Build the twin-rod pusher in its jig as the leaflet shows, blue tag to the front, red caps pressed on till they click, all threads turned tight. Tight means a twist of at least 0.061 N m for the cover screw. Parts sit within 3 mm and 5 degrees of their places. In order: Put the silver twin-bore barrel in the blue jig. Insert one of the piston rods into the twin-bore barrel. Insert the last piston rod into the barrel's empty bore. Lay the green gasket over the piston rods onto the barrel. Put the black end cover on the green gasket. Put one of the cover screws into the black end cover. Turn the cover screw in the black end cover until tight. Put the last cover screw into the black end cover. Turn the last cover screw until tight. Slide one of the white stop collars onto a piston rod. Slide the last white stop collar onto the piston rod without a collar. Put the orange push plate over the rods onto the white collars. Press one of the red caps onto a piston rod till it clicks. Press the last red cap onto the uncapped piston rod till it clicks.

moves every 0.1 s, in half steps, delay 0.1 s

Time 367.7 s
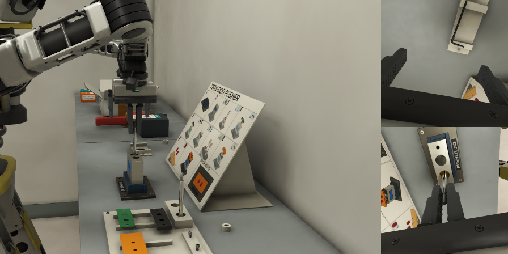C513 R465575538500600500403500474009e470498470 L451579615500600500597500526110e393519657

R500550500
R500536500e506512509
R500520500e502502507
R500506500500502500513
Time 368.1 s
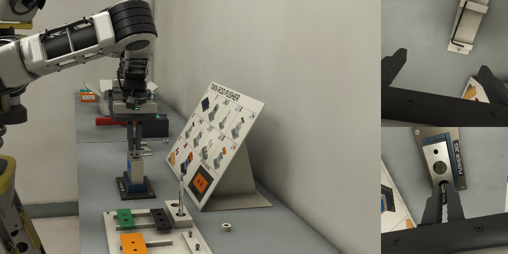C513 R465586538500600500403500474009e472503472 L451579615500600500597500526110e393519657

hold
R500500500500500500500
hold
hold
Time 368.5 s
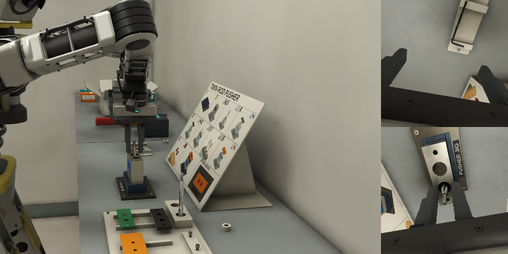C513 R465587538500600500403500475022e472503473 L451579615500600500597500526110e393519657

hold
R500472500
R501444498
R507432488
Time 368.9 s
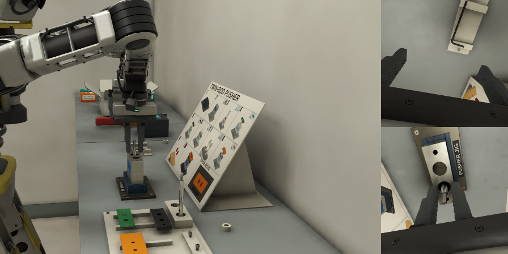C513 R465585538500600500403500474022e472502472 L451579615500600500597500526110e393519657

R516438469500500500505
R533450440
R548462414500500500505
R556476400e468508400
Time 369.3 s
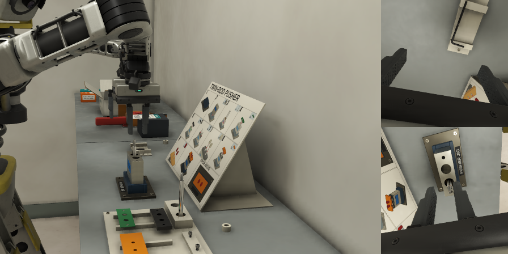C513 R469572531500600500403500474027e468497462 L451579615500600500597500526110e393519657

R558486394500500500504e463516404 L500500500
R560494392e461524413
R562500392e461530423
R561504393e462530434
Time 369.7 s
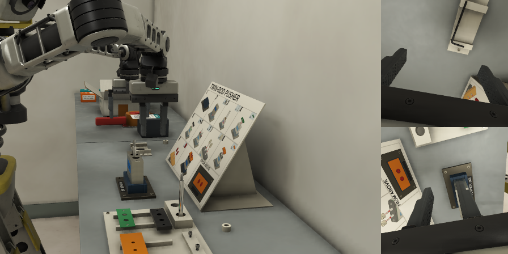C513 R481568509500600501403500474036e461501440 L451579615500600500597500526110e393519657

R557510395
R551520406
R545530421
R530536447
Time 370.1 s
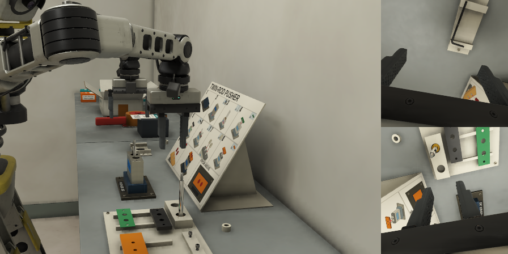C513 R494570487500600501403500475036e453508427 L451579615500600500597500526110e393519657

R516540472
R506528489
hold
hold
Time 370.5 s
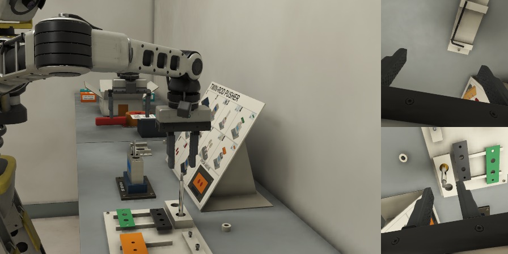C513 R498578479500600500403500474036e452512425 L451579615500600500597500526110e393519657

hold
hold
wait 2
R502526501500500500486
R500552503
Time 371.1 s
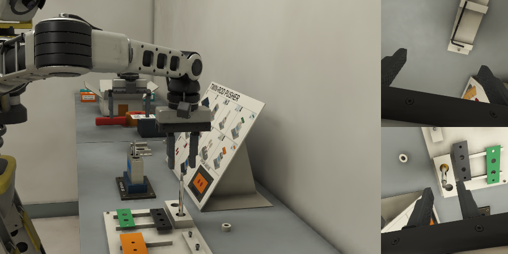C513 R498578479500600500403500474036e452512425 L451579615500600500597500526110e393519657

R500558500
R500546500
R500526500
R500510500500500500478
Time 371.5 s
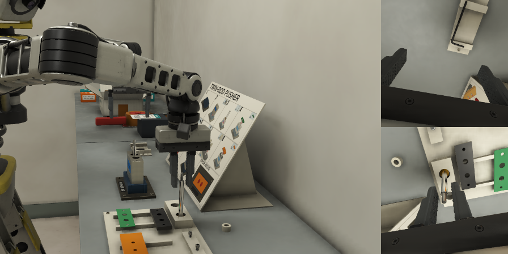C513 R498589480500600500403500474022e453516426 L451579615500600500597500526110e393519657

hold
hold
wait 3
R500478500
R499454502
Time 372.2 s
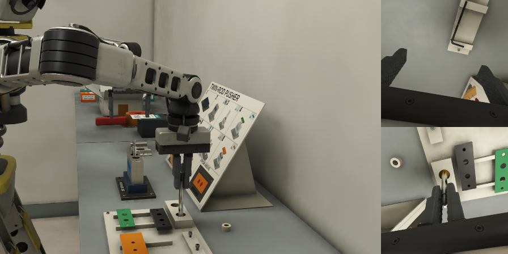C513 R498589479500600500403500474009e454516426 L451579615500600500597500526110e393519657

R493438512
R485432526
R471430548
R457432573e515458529
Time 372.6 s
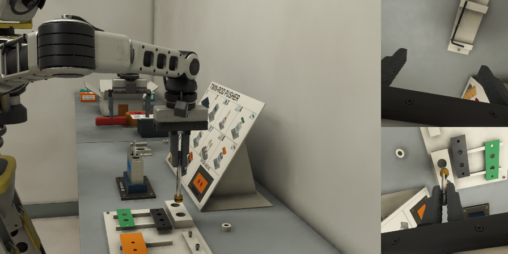C513 R496576483500600500403500475009e453513426 L451579615500600500597500526110e393519657

R445442589e523454543
R440452598e529456555
R439464600e530458560
R440470602
